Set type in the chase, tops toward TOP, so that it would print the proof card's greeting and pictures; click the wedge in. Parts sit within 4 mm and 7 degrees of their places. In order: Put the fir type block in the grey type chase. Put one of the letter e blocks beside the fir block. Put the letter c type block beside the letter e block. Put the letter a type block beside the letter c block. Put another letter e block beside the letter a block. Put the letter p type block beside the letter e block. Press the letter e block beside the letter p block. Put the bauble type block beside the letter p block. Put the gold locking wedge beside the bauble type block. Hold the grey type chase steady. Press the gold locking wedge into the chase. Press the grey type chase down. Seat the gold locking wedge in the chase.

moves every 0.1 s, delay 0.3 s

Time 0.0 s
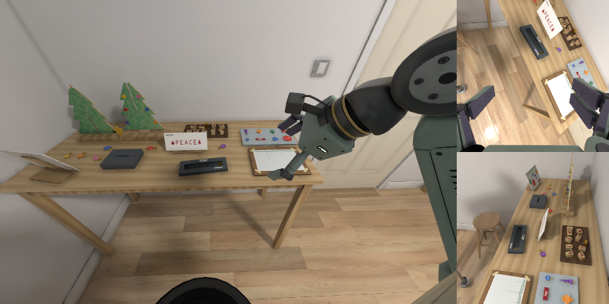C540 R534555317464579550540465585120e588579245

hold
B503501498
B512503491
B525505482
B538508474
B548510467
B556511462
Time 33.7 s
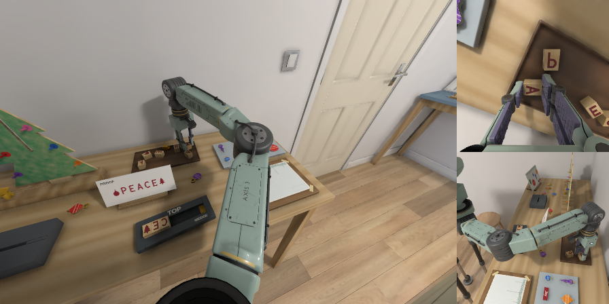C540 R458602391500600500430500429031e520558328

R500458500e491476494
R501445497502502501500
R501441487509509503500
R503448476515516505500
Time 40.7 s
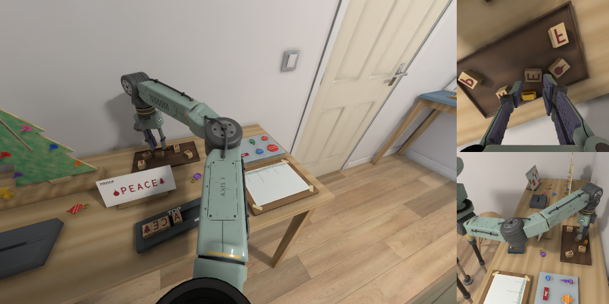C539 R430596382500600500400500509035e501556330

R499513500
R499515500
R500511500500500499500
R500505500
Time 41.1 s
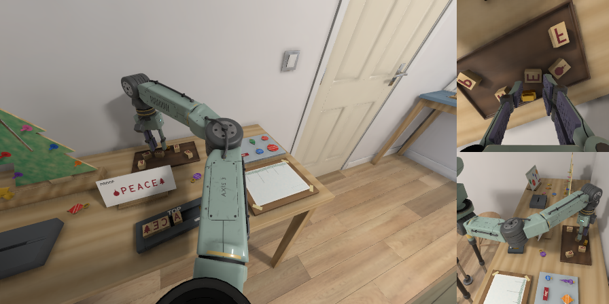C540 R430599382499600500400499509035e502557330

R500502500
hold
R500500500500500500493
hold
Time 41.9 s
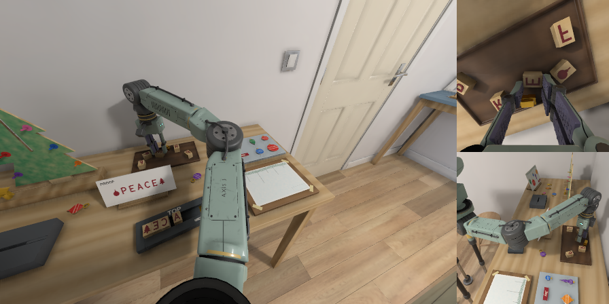C540 R429601382500600500400500509031e502559331

hold
hold
R500490500
R500477500
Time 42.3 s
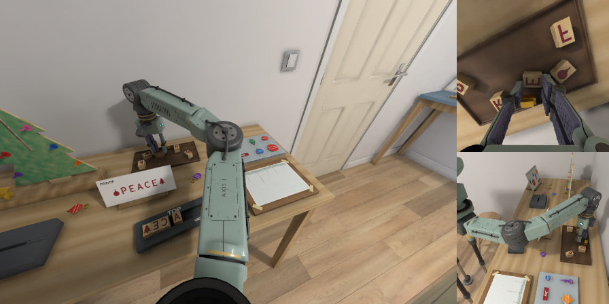C539 R429602382500600500400500509031e502559331

R500458499e492477493
R502444497502501501500e494470491
R507441489508505505500e518469489
R513449480514509508500e544473486
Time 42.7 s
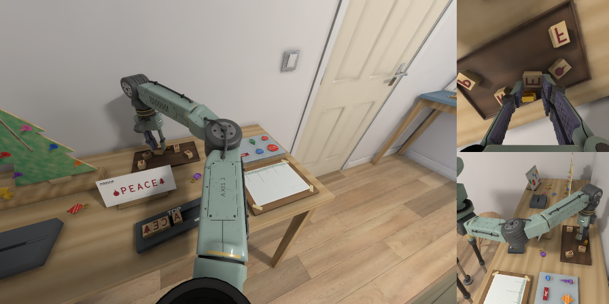C540 R429592381500600500400500509031e500554329

R520467471517513511500e564481483
R524486465517515513500
R527497460515516513500e568508482
R533499450510519512500e560514481
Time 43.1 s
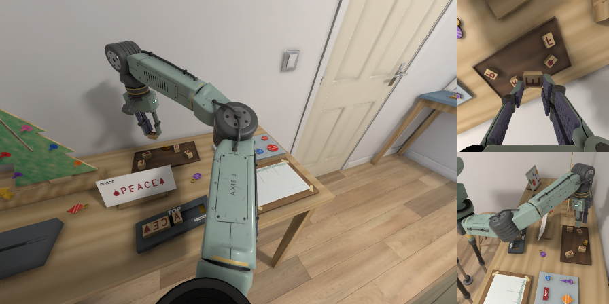C539 R434571374491598519403488520031e515543324

R537500443503522511500e552509477
R540501438496524508500e544501474
R541504437489524504500e535497475
R541513437481525499500e526494477
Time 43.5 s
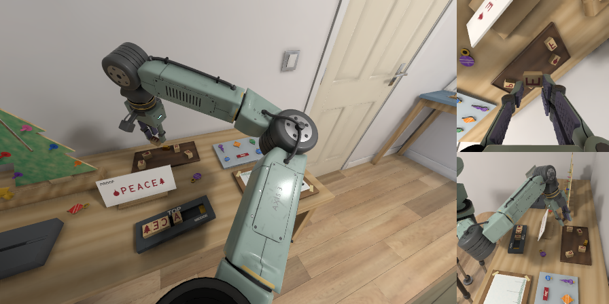C540 R447570354483591539415467541031e541545314

R541523438475525495500e522489475
R540534439470524491500e518494480
R534540446469521490500e513503489
R524539462475516491500
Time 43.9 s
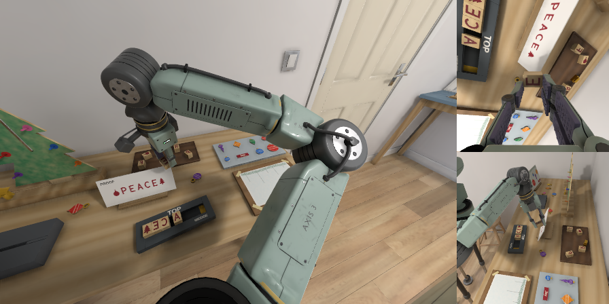C540 R464575327493597522436479574031e554543303

R515534476484510494500
R507522489492504497500
R502511497
R500504500
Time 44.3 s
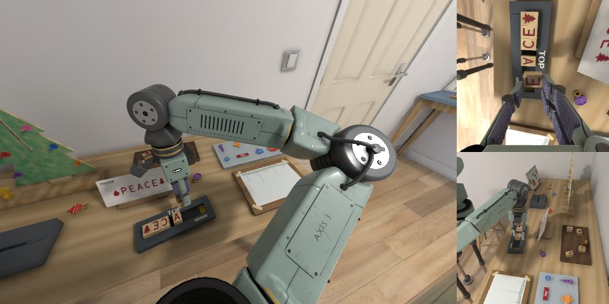C540 R475591310506599488456513589031e559545300

hold
hold
R500501500
R500505500
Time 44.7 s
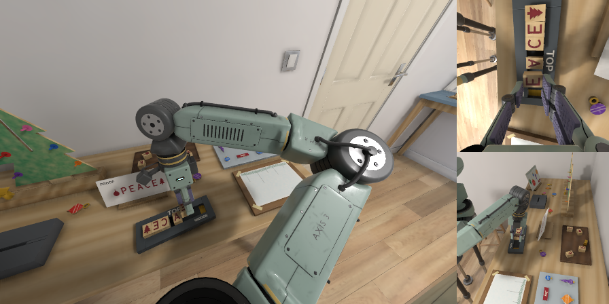C540 R475594309507599486456516589031e559547300

R500509500
R500510500
R499509500
R499506501
R499504501
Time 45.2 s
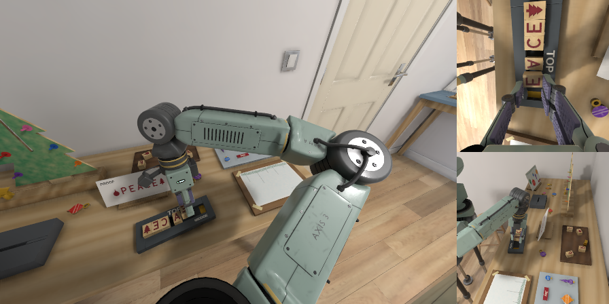C540 R476597309507599486456516589031e559548301

R498503498505501502500
R495504495509500505500
R494504494508500504500
R494503495504500502500
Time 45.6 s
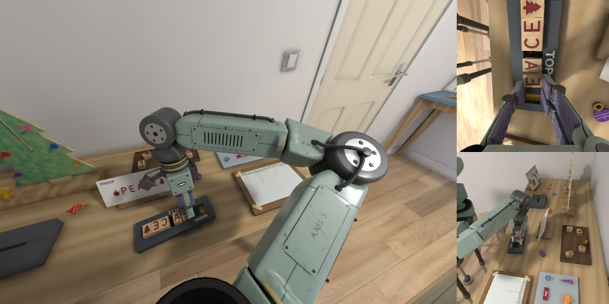C540 R475599309506599488457513589031e560549300

R495503497504500502500
R498503498504500502500
R499502499
R500501500501500501500
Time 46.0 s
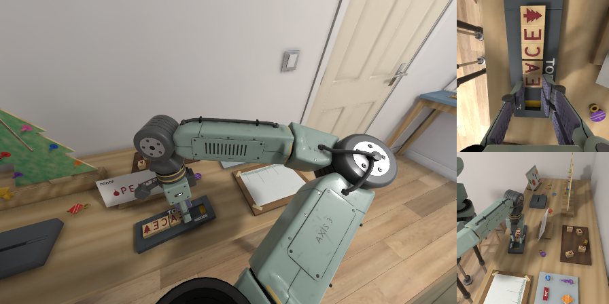C540 R473601307502600498456503590031e561549299

hold
R500501500
R500501500500500500510
R500501500500500500507
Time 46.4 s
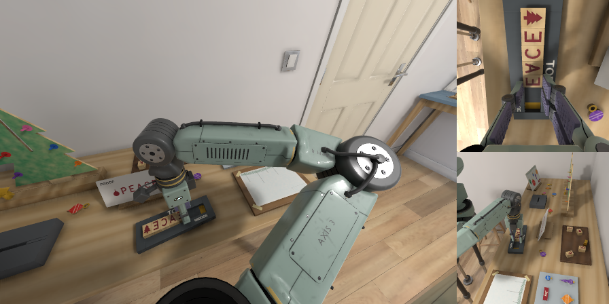C539 R472601307500600500456500590031e562549298

hold
hold
hold
hold
